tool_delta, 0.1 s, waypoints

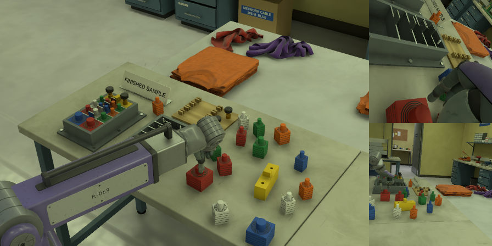R 16 1029 1241, 0 100 0, -12 0 99, 21, tips 15 19 122, 15 75 123, 6 36 87, -8 31 78, -18 32 70. Base. Camera 1115, -2 58 82, 100 3 0

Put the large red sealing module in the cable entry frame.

R500500514500500501501t500500500i500500500m500500501r500500498l500500500 B500500500
